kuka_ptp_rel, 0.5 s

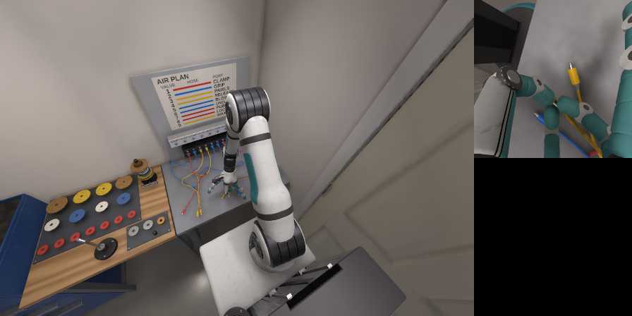R joints 8 41 117 17 44 15, 425 1 56, -32 24 -92, 73 -55 -40, 10, tips 0 -11 131, 101 -33 138, 9 8 132, -10 11 134, -101 -33 138. Torso joints 798. Base. Camera 12 152 880, 57 -29 -77, -45 -89 0

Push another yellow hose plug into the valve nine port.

PTP_REL {A1 -0.06, A2 4.85, A3 -1.83, A4 1.01, A5 -2.90, A6 -1.29}
GRIP(5.9)
